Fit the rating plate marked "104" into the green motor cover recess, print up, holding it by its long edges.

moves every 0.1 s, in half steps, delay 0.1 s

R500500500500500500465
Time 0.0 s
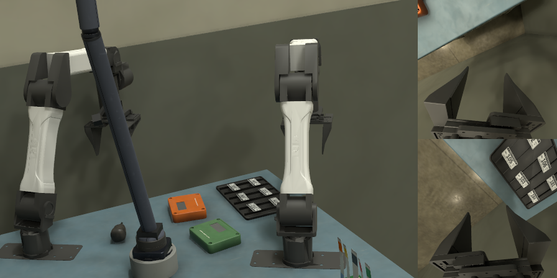C520 R549665657499600497402500520075 L422664680499600498402500520075

R487502505500494500500
R465508517500486500500
R439514529502476500500
R415522539502466500500
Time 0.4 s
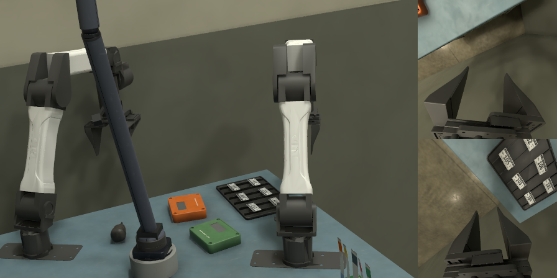C520 R545666659499600497401499514040 L422664680499600498402500520075

R400526546502460500500
R396528547502460500500
R402532546502460500500
R410538544502462500500
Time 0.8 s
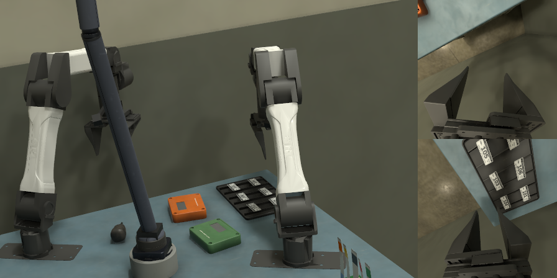C520 R526671668499600499401499488040 L422664680499600498402500520075

R430542535501466498500
R458542520500474498500
R480532509500484498500
hold
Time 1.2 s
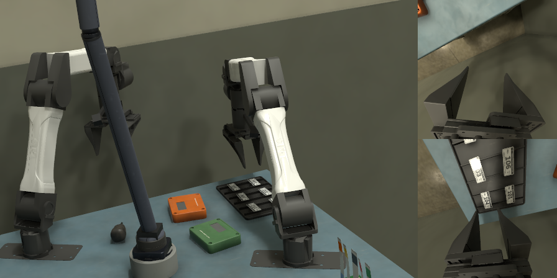C520 R514678674500600500405500469040 L422664680499600498402500520075

R498508500500498500500
hold
hold
R501512498
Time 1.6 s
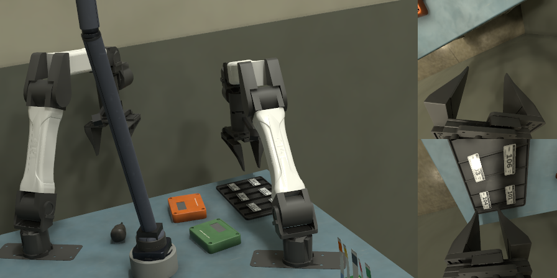C520 R513679674500600500406500467040 L422664680499600498402500520075

R501526498
R501536496500498498500
R501538498
R502532500500500498500
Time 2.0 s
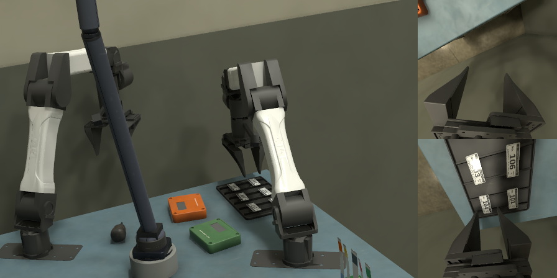C520 R513685673501600500406501467040 L422664680499600498402500520075

R502524501
R500516502
hold
R501508498
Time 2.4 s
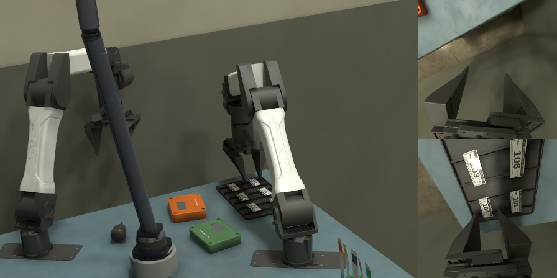C520 R513688674501600501406501467040 L422664680499600498402500520075

hold
hold
R500508498
R501510498498500499477
R501510498
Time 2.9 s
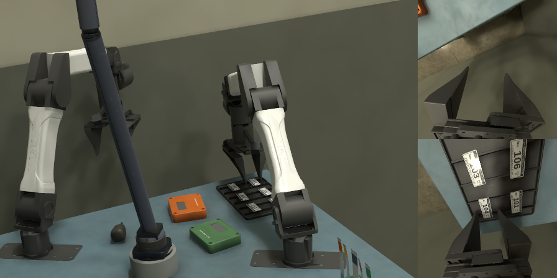C520 R514688674501600500406501467040 L422664680499600498402500520075

hold
R502506500500500500500
hold
R498506499500500500497
R500506498498500499497
hold
R502506500500500500500
R500506500
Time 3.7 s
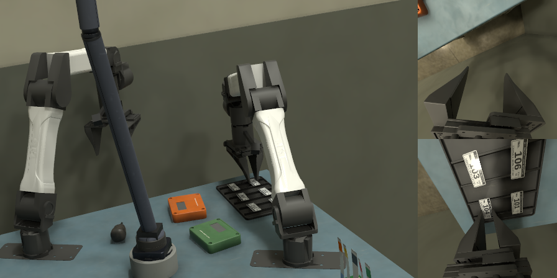C520 R514689673501600500406501467019 L422664680499600498402500520075

hold
hold
R501496496
R498480492502498500500
R493462477504498499500
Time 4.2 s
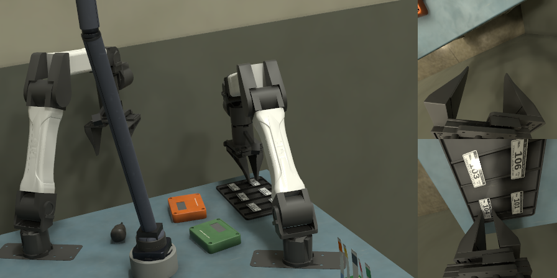C520 R514688673501600500406501466019 L422664680499600498402500520075

R483446453508496500500
R471442431511496502500
R467448411513496501500
R465464403510496500500
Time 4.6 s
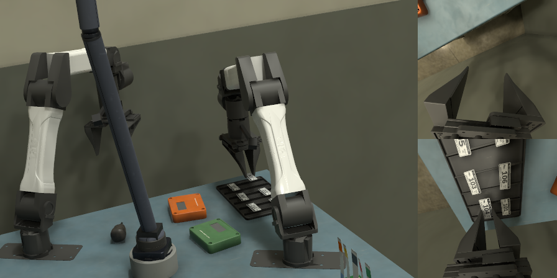C520 R510680665501600504406502465019 L422664680499600498402500520075

R464476398510496500500
R465486397510496500500
R469490394510496500500
R468494392512494499500
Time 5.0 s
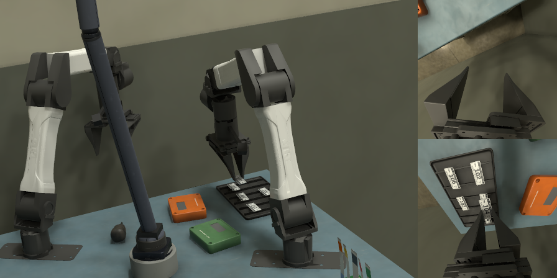C520 R503674646500599512408505462019 L422664680499600498402500520075

R467498395512494499500
R470506398510496500500
R474514399510496500500
R477520411510496500500
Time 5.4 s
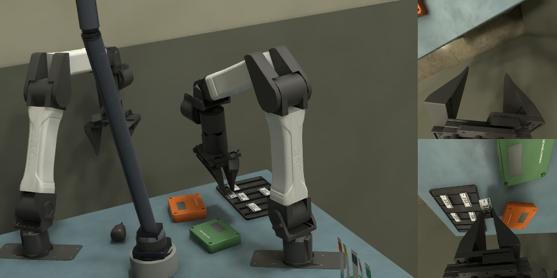C520 R496674625499598519409507459019 L422664680499600498402500520075

R479524429508498500500
R485526452506498501500
R491526469504498499500
R494520485504498499500
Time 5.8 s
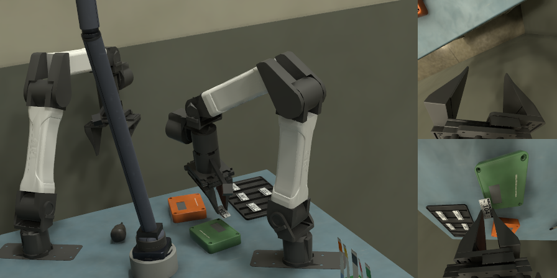C520 R492678611499597524410509458019 L422664680499600498402500520075

R497510495
R500504498
hold
hold
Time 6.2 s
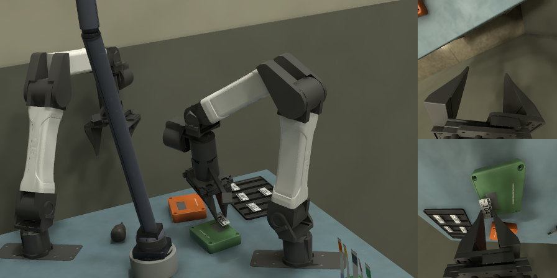C520 R491680609499597525410510457019 L422664680499600498402500520075

R497502497
R494506493500500502500
R492510492
R492512492501500504500
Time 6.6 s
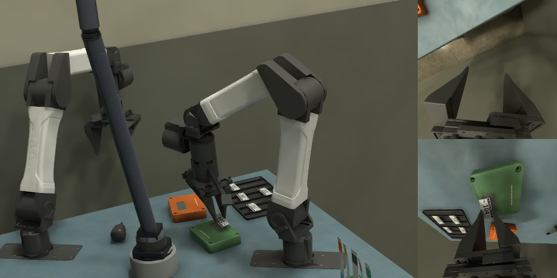C520 R490681608498597525410510457019 L422664680499600498402500520075

R492510494
R495510497
R498508499
hold
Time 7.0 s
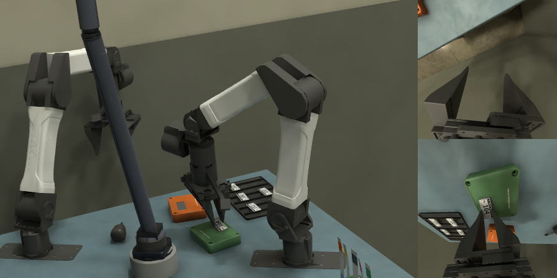C520 R489683607497596526410509457019 L422664680499600498402500520075

R500502498500500500500
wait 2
R499502494498500500500
R495502489495500503500
R495502487493500504500
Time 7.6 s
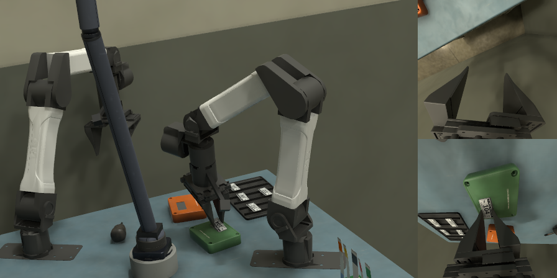C520 R489683607496597526410508457019 L422664680499600498402500520075

R497502488
R497502486494498501500
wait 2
R500502490494500501510
hold
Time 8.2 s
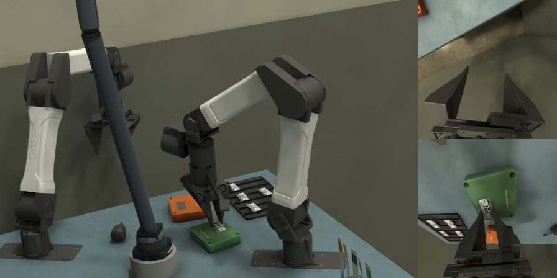C520 R488683606495597524410506457019 L422664680499600498402500520075

hold
hold
hold
hold
R503498493498500499511
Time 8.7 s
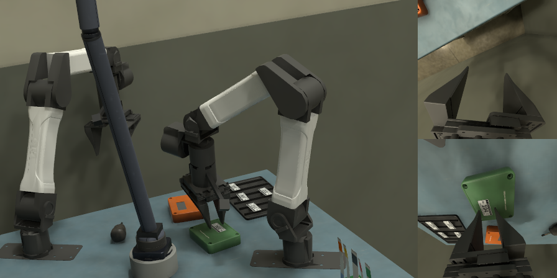C520 R488683606494597523410505456029 L422664680499600498402500520075

R503482495493500497500
R501464498489500498500
R496440499485498497500
R498428499483500496500
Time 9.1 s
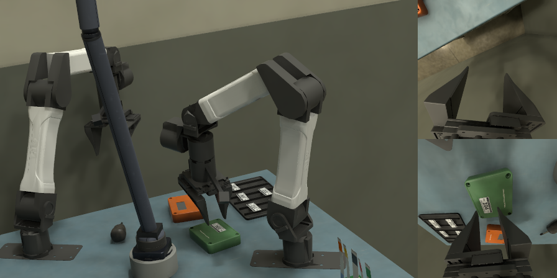C520 R488679605496598518410504456040 L422664680499600498402500520075

R500430498483500496500
R503444497485500495500
R503466497
R500486500496500499500
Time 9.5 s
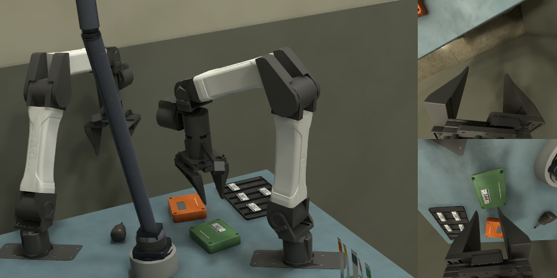C520 R488666605499600507411502455040 L422664680499600498402500520075

hold
hold
hold
hold
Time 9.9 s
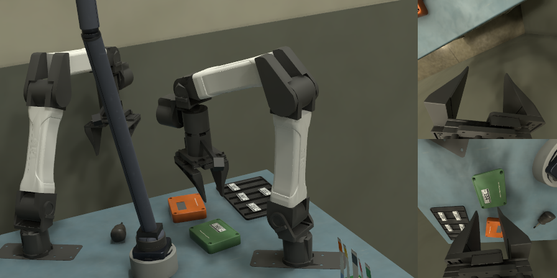C520 R488666605499600507411502455040 L422664680499600498402500520075

hold
hold
hold
hold
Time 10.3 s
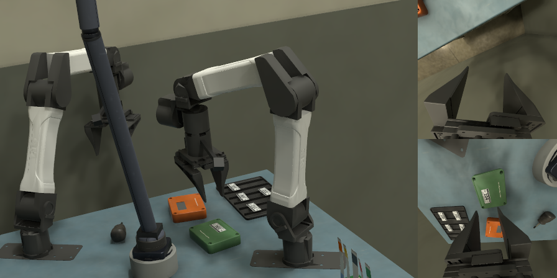C520 R488666605499600507411502455040 L422664680499600498402500520075

done
